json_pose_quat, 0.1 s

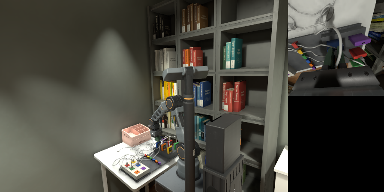R 443 -119 125, -1 -17 -98, 0 -98 17, 10. Base. Camera -495 832 762, 74 -65 -18, -67 -74 -6
{"arm": {"position": [0.443, -0.119, 0.125], "rotation": [0.087, 0.996, 0.002, -0.004], "gripper": 0.010}, "base": [0.000, 0.000, 0.000]}

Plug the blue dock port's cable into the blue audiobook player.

{"arm": {"position": [0.440, -0.119, 0.124], "gripper": 0.001}}
